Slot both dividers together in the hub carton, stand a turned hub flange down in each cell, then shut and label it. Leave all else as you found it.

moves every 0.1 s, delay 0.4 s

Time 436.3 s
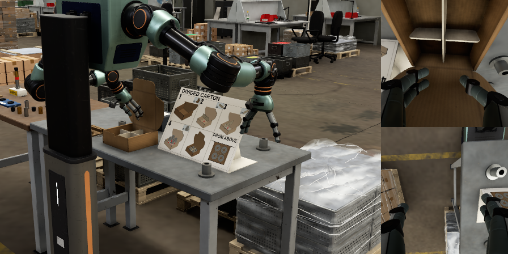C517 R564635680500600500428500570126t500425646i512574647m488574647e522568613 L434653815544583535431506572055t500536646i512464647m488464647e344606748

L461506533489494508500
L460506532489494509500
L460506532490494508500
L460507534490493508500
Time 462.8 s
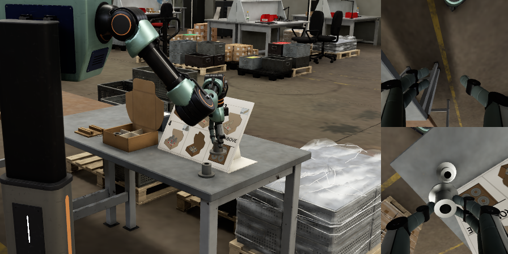C517 R526652710509599509475494597029t500476645i512522646m488522647e501597627 L334652750493597525413507450055t500537645i512465647m488465646e298606668

B527559481
B525555482
B524553482
B523550483
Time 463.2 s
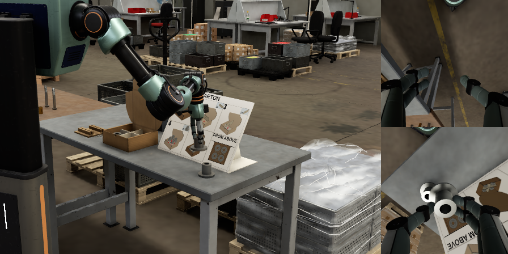C517 R508652721509599508481494598029t500476645i512522646m488522647e478597641 L319652774495597525410507456055t500537645i512465647m488465646e277606695

B521547484
B519543486
B518540487
B517538488
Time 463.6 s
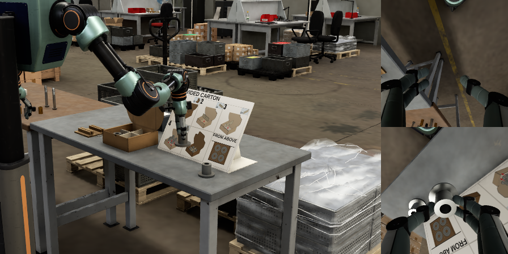C517 R492652733510599507487494599029t500476645i512522646m488522647e458597654 L307652797496597525408507461055t500537645i512465647m488465646e261606719

B515533490
B513530490
B511526491
B509521493
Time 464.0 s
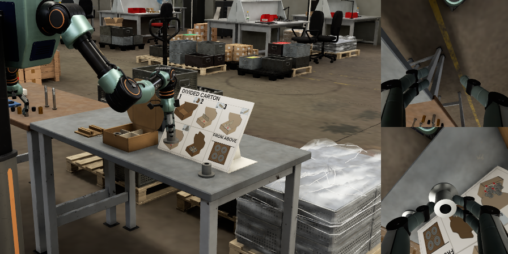C517 R480652743510599507492494599029t500476645i512522646m488522647e442597666 L298652815498597525406507466055t500537645i512465647m488465646e248606740

B508517495
B506513496
B504508497
B502504498
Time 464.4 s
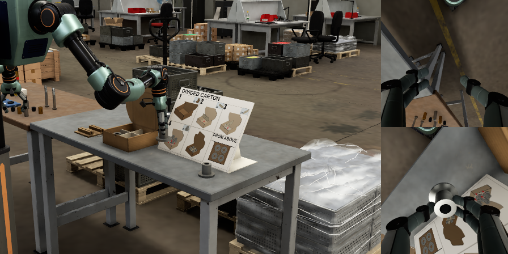C517 R473652750510599507495494600029t500476645i512522646m488522647e432597674 L293652827498597525405507468055t500537645i512465647m488465646e241606754

hold
hold
hold
hold
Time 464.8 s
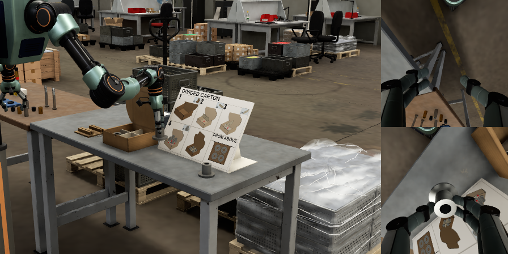C517 R469652753510599506496494600029t500476645i512522646m488522647e428597677 L290652833499597525405507470055t500537645i512465647m488465646e237606760

hold
R489497509
R479498519
R471498528
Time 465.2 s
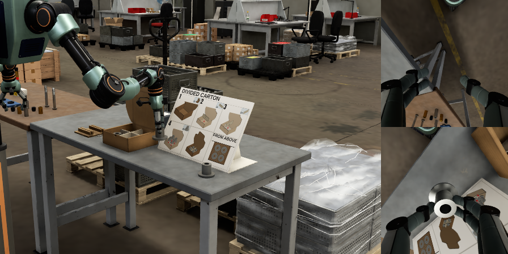C517 R469652753510599507496494600029t500476645i512522646m488522647e428597678 L291652833499597526405507470055t500537645i512465647m488465646e237606760

R467497532500501500500
R465497535
R464498535
R465498534
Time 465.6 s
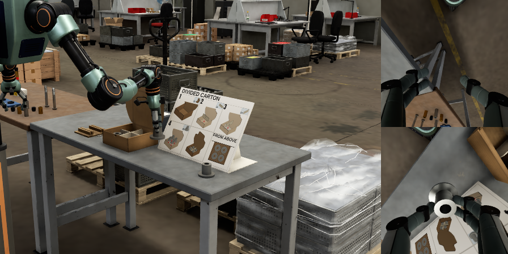C517 R465652757510599507496494600029t500476645i512522646m488522647e424601682 L291652833499597526405507470055t500537645i512465647m488465646e237606760

R465498534501501500500
R467498532
R469498529
R474498524
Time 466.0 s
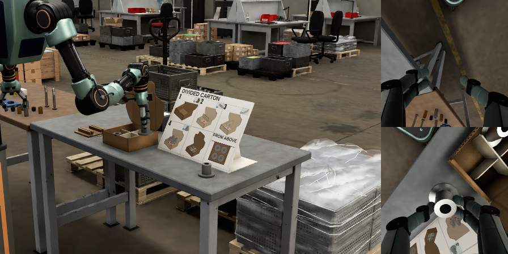C517 R451652772510599506497494600029t500476645i512522646m488522647e409611699 L290652833499597525405507470055t500537645i512465647m488465646e237606760

R482497517
R491498507
hold
hold
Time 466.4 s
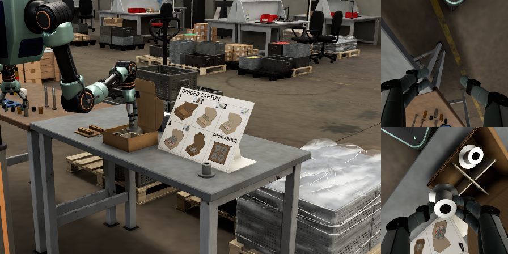C517 R436652786510599507498493600029t500476645i512522646m488522647e392614715 L290652833499597526405507470055t500537645i512465647m488465646e237606760

hold
hold
hold
R500511500500501499500
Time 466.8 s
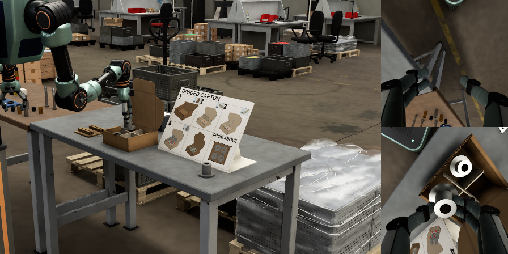C517 R431652791510599507498493600029t500476645i512522646m488522647e386613720 L290652833499597525405507470055t500537645i512465647m488465646e237606760

R501525500
R500530499
R500530499501500500500
R500528498
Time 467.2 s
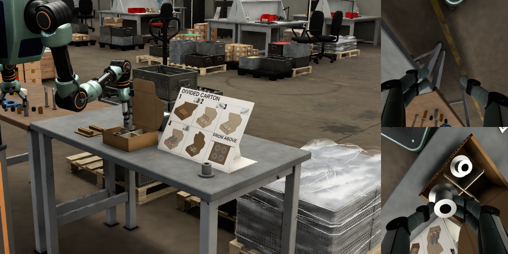C517 R431653791510599507498493600029t500476645i512522646m488522647e387613719 L290652833499597525405507470055t500537645i512465647m488465646e237606760

R500524498
R499517499
R499511499t500511497i500492498m500491498
R500505499t500504499i500497499m500497499
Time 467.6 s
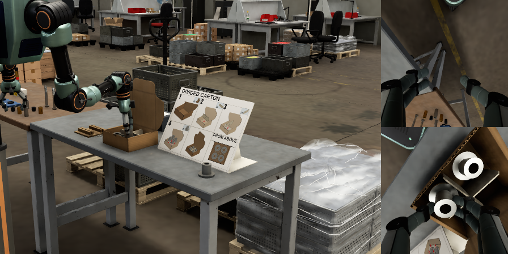C517 R432665791511599507499493600029t500476645i512522646m488522647e386614718 L290652833499597525405507470055t500537645i512465647m488465646e237606760

Rt500499500i500501500m500501500
Rt500498500i500502500m500502500
Rt500497500i500503500m500503500
R500499499
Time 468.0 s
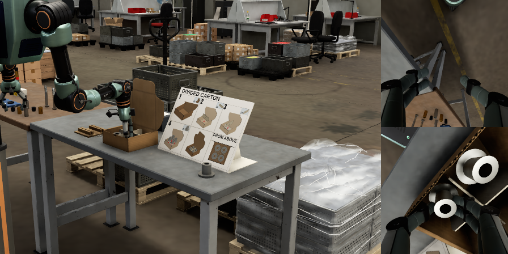C517 R432675791511599507499493600029t500476645i512522647m488523647e386614717 L290652833499597525405507470055t500537645i512465647m488465646e237606760

hold
hold
hold
hold
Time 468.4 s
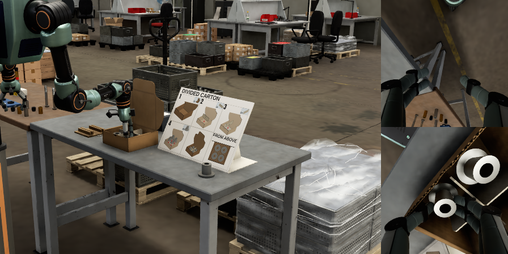C517 R432674791511599507499493600035t500473645i512525647m488525647e386614717 L290652833499597525405507470055t500537645i512465647m488465646e237606760

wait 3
Rt500499499
hold
R500500498
hold
hold
R500486498
R501473497t500493501i500505500m500505500
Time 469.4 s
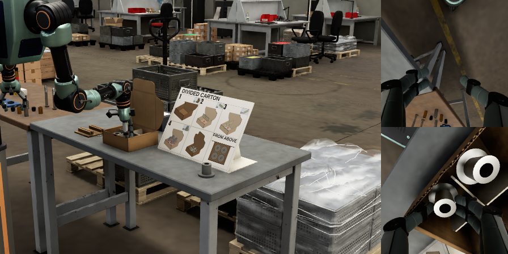C517 R432675791511599507499493600036t500473645i512526647m488526647e386614717 L290652833499597525405507470055t500537645i512465647m488465646e237606760

R505466494t500490501i500510500m500510500
R512466487500501500500
R524478476500502500500
R535494466500503500500
R539501461
